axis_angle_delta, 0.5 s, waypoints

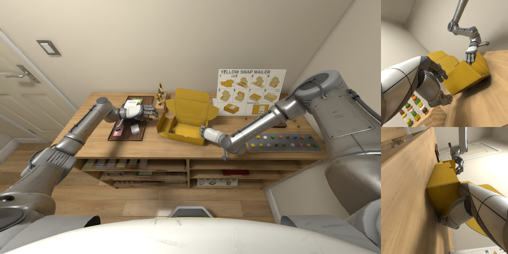R 587 -93 20, 73 8 -68, 20 92 33, 12, tips 16 35 134, 24 62 134, 6 64 136, -11 70 132. L 655 228 89, 26 -70 -67, 0 69 -72, 44, tips 14 -21 134, 25 -81 135, 6 -81 135, -11 -82 131. Base. Head 0 52. Camera 129 1 667, 61 0 -79, 0 -100 0

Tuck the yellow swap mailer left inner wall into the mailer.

right position: 0.0 -0.1 -1.0; rotation: -0.51 -0.86 -0.08 3.1; gripper: 1.1; thumb: 0.0 0.0 0.0; index: 0.0 0.0 0.0; middle: 0.0 -0.1 -0.1; ring: 0.0 0.0 0.0
left position: -0.7 -3.8 -2.3; rotation: -0.08 0.10 -0.99 0.5; gripper: 4.7; thumb: 0.0 0.2 0.0; index: 0.0 -0.2 0.0; middle: 0.0 -0.2 0.0; ring: 0.0 -0.2 0.0
base: 0.0 0.0 0.0
